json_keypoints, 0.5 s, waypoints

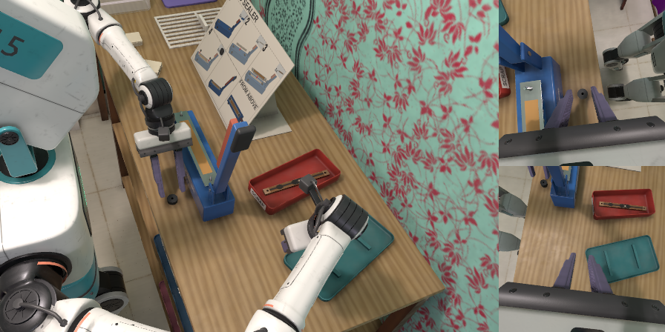R 539 -177 164, 0 38 -93, 100 0 0, 29. L 346 119 54, 2 -38 -93, -100 -4 0, 42. Base. Camera 183 -594 1028, 30 57 -76, 93 -36 10
{"right": {"points": [539.1, -222.6, 274.9, 514.8, -177.5, 163.7, 563.6, -177.4, 163.8]}, "left": {"points": [344.6, 163.7, 165.6, 315.3, 117.4, 54.4, 377.6, 119.7, 54.5]}, "base": [0.0, 0.0, 0.000]}

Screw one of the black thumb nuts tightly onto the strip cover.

{"right": {"points": [539.2, -222.5, 274.9, 514.9, -177.4, 163.6, 563.7, -177.3, 163.7]}, "left": {"points": [344.8, 164.9, 130.6, 317.2, 118.4, 19.5, 375.5, 120.6, 19.5]}, "base": [-0.2, 0.0, 0.000]}
